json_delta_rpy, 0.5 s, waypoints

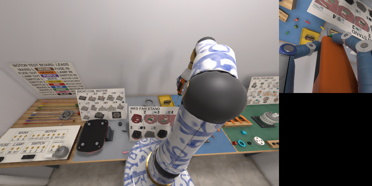R 354 -237 1221, 3 3 -100, 33 94 3, 34, tips 0 -18 144, 29 5 145, -20 18 144. Base. Head -15 45. Camera 18 130 1612, 68 -18 -71, -26 -97 0

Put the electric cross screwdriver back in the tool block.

{"arm": {"position": {"x": -35.5, "y": -197.4, "z": -34.0}, "rotation": {"roll": -0.5, "pitch": 0.1, "yaw": -2.0}, "grip": 0.14, "thumb": {"thumb_x": 0.0, "thumb_y": 19.8, "thumb_z": -11.7}, "index": {"index_x": -35.3, "index_y": -14.5, "index_z": -20.0}, "middle": {"middle_x": 27.6, "middle_y": -14.4, "middle_z": -17.9}}, "head": {"pan": 0.2, "tilt": 0.0}}
